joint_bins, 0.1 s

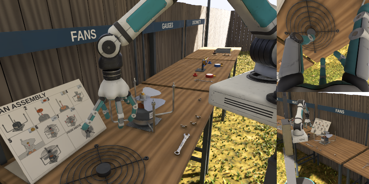R joints -65 34 93 0 53 -136, 307 523 212, 0 -1 -100, -94 -35 1, 75, tips 0 -48 147, 110 -36 131, 26 36 147, -26 36 147, -112 -37 130. Torso joints 791. Base. Camera -227 779 526, 78 -51 -35, -57 -82 -6

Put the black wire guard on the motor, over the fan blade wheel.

127 141 114 128 128 131 113 128 128 128 127 128 129 128 127 127 128 128 128 129 128 129 128 128 128 128
